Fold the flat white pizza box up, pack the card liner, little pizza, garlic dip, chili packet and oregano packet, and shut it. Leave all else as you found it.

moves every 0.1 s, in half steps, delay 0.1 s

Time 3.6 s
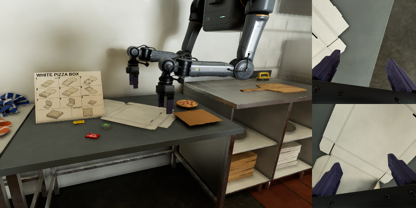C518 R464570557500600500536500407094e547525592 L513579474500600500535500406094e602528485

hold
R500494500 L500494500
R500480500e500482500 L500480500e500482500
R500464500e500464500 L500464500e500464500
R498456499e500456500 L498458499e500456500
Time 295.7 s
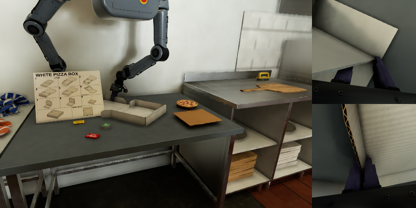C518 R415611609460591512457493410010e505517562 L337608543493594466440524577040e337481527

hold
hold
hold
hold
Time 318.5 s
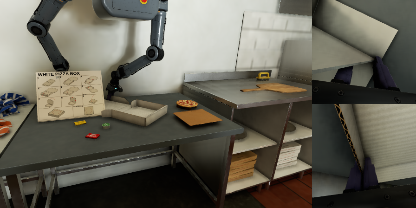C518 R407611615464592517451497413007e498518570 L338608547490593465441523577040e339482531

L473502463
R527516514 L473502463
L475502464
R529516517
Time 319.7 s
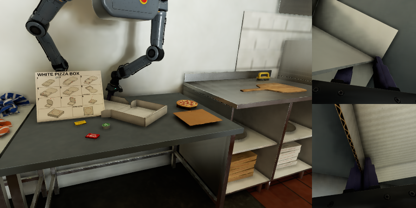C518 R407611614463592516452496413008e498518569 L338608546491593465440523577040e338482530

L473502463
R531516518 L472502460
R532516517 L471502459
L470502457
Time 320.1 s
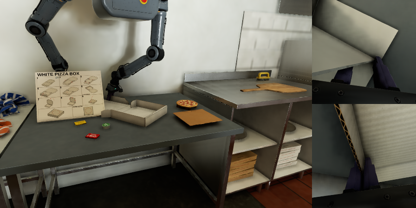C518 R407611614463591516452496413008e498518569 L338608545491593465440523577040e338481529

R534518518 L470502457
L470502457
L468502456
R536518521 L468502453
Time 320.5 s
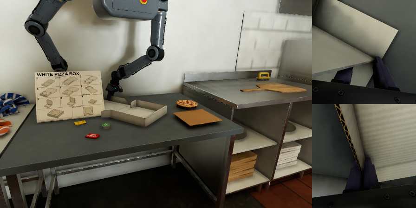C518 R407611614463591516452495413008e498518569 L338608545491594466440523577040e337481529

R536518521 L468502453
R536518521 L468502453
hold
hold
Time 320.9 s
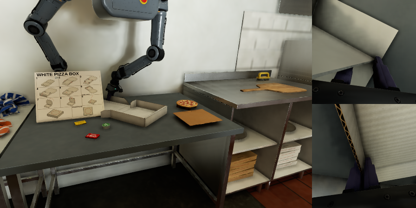C518 R407611613462591515452495412008e499518568 L337608544492594466440523577040e337481528

hold
hold
hold
hold
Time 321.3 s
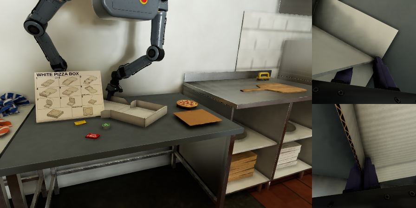C518 R407611613462591515452495412008e499518568 L337608544492594466440523577040e337481528

hold
L468502456
R538518527
L467502455
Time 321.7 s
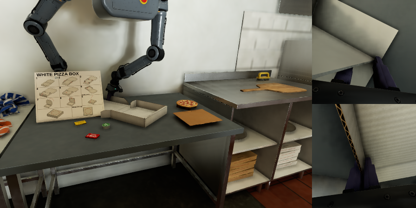C518 R407611613462591515452495412008e499518568 L337608544492594466440523577040e337481528

hold
R539520528
L465502454
R541520529 L466502452
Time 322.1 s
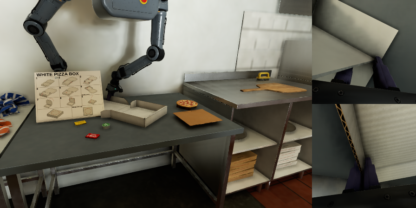C518 R407611613462591515452494412008e499518568 L337608544492594466440522577040e337481528

hold
L464502451
R543520530
L464502451
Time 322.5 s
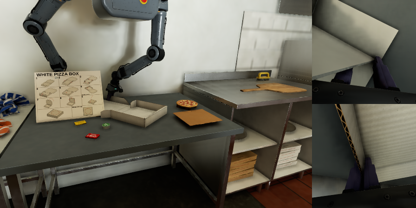C518 R407611613462591515452494412009e499518568 L337608544492594466440522577040e336481527

L462502450
L463502448
hold
hold
L462502447
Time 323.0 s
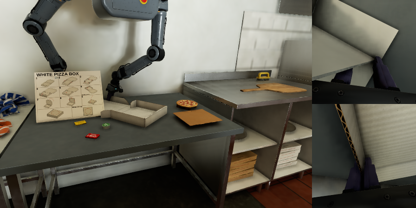C518 R407611613461591515452494412009e499518568 L337608544492594467440522577040e336481527

hold
hold
hold
hold
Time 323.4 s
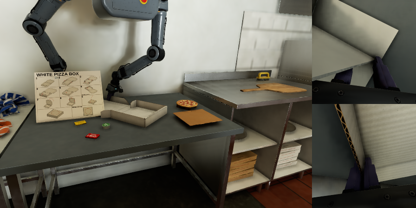C518 R407611613461591515452494412009e499518568 L338608544493594467440522577040e336481527

hold
hold
hold
hold
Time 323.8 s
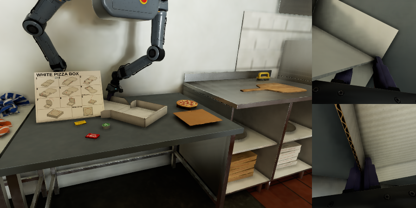C518 R407611613461591515452494412009e499518568 L338608544493594467440522577040e336481527

hold
hold
hold
hold
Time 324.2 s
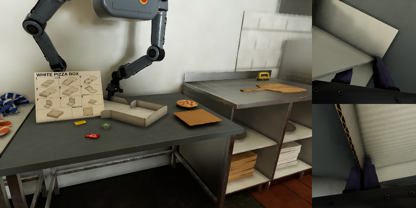C518 R407611613461591515452494412009e499518568 L338608544493594467440522577040e336481527

hold
hold
hold
hold
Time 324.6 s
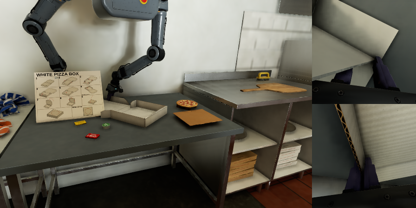C518 R407611613461591515452494412009e499518568 L338608544493594467440523577040e336481527

hold
hold
hold
hold
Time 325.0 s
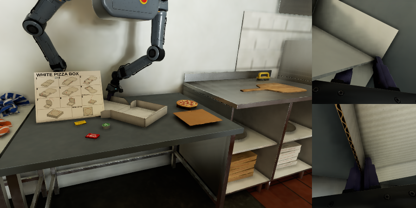C518 R407611612461591515452494412009e499518568 L338608543493594467440523577040e336481527

hold
hold
hold
hold
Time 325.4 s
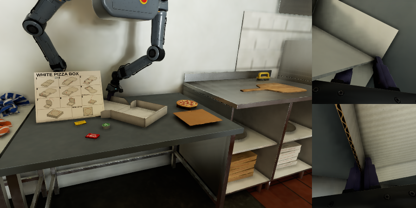C518 R407611612461591514452494412009e499518568 L338608543493594467440522577040e336481527

hold
hold
hold
hold
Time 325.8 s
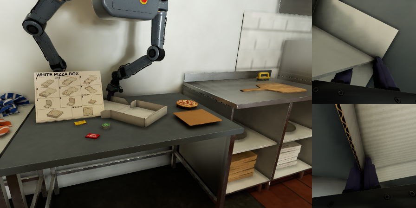C518 R407611612461591514452494412009e499518568 L338608543493594467440523577040e336481527

hold
hold
hold
hold
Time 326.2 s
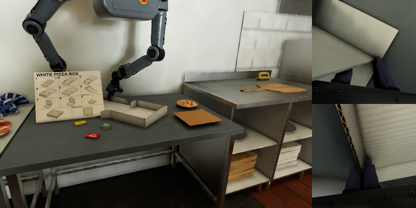C518 R407611612462591514452494412009e499518568 L337608543493594467440522577040e336481527

hold
hold
hold
hold
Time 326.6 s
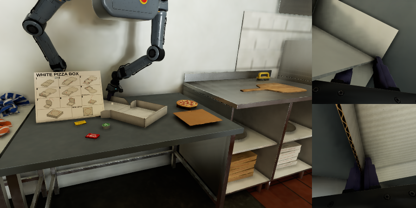C518 R407611612462591514452494412009e499518568 L337608543492594467440522577040e336481527

hold
hold
hold
hold
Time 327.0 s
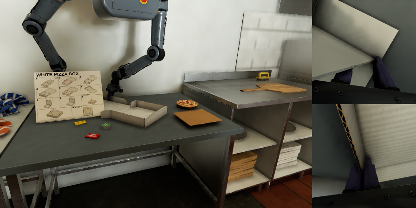C518 R407611612462591514452494412009e499518568 L337608543492594467440522577040e336481527

hold
hold
hold
hold
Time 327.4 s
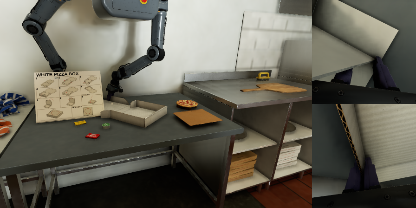C518 R407611612462591514452494412009e499518568 L337608543492594467440522577040e336481527

hold
hold
hold
hold
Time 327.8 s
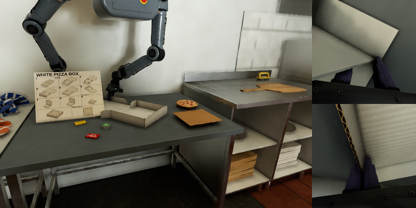C518 R407611612461591514452494412009e499518568 L337608543492594467440523577040e336481527

hold
hold
hold
hold
hold
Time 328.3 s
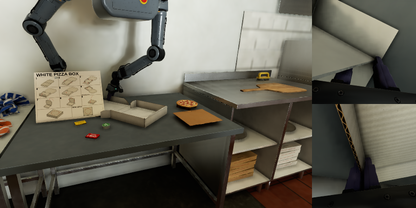C518 R407611612461591514452494412009e499518568 L337608543492594466440523577040e336481527

hold
hold
hold
hold
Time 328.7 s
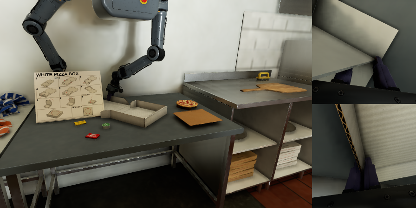C518 R407611612461591514452494412009e499518568 L337608543492594466440523577040e336481527

hold
R541522536 L461502451
hold
R543522537 L460502450
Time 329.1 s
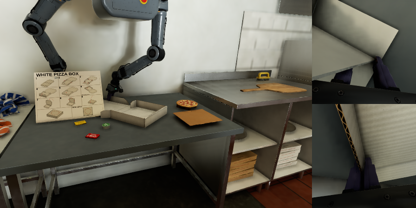C518 R407611612461591514452493412009e499518568 L337608543492594466440523577040e336481527

hold
R545522538 L458502449
hold
L457502447
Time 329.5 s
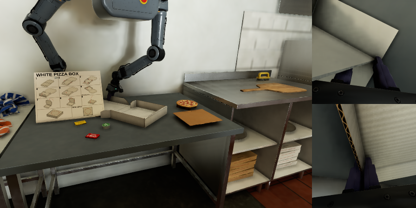C518 R407611612461591514453493412009e499518568 L337608543493594467440523577040e336481527

hold
hold
hold
hold
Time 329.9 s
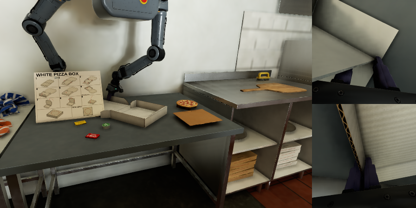C518 R407611612461591514453493412009e499518568 L337608543493594467440523577040e336480526

hold
hold
hold
hold
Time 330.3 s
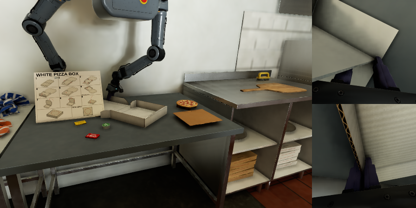C518 R407611612461591514453493412009e499518568 L337608543493594467440523577040e336480526

hold
hold
hold
hold
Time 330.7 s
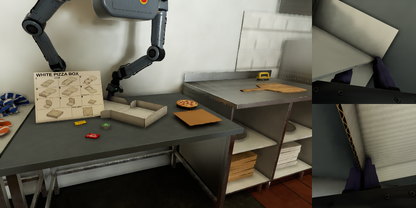C518 R407611612461591514453493412009e499518568 L337608543493594467440523577040e336480526

hold
hold
hold
hold
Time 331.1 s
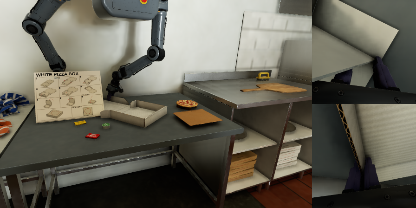C518 R407611612461591514453493412009e499518568 L337608543493594467440522577040e336480526

hold
hold
R544522540
hold
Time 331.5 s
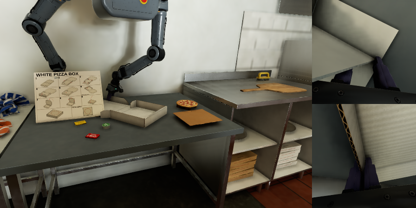C518 R407611612461591514453493412009e499518568 L337608543493594467440522577040e336480526

hold
hold
hold
hold
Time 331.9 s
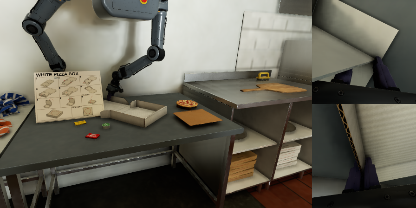C518 R407611612461591514453493412009e499518568 L337608543493594467440523577040e336480526

hold
hold
hold
hold
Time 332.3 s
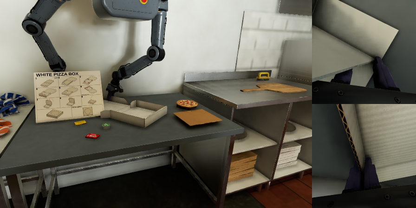C518 R407611612461591514453493412009e499518568 L337608543493594467440523577040e336480526

hold
hold
hold
hold
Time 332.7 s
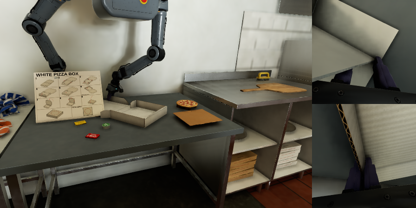C518 R407611612461591514453493412009e499518568 L337608543493594467440523577040e336480526

hold
hold
hold
hold
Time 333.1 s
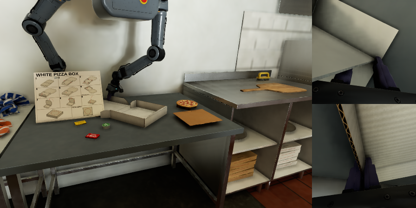C518 R407611612461591514453493412009e499518568 L337608543493594467440523577040e336480526

hold
hold
hold
hold
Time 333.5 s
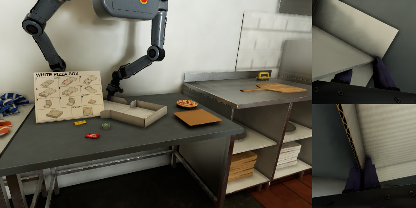C518 R407611612461591514453493412009e499518568 L337608543493594467440523577040e336480526

hold
hold
hold
hold
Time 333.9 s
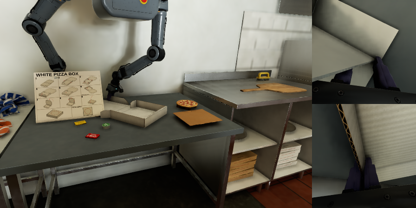C518 R407611612461591514453493412009e499518568 L337608543493594467440523577040e336480526

hold
hold
hold
hold
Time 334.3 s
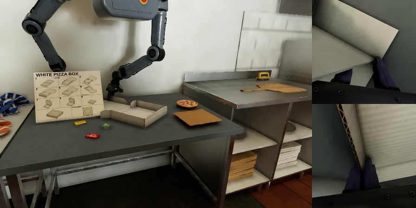C518 R407611612461591514453493412009e499518568 L337608543493594467440523577040e336480526

hold
hold
hold
hold
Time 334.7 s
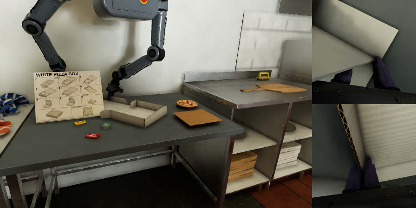C518 R407611612461591514453493412009e499518568 L337608543493594467440523577040e336480526

hold
hold
hold
hold
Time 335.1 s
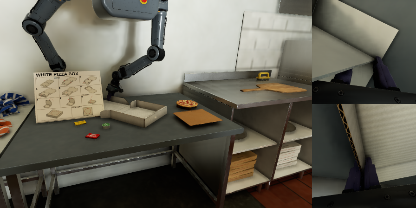C518 R407611612461591513453493412009e499518568 L337608543493594467440523577040e336480526

hold
hold
hold
hold
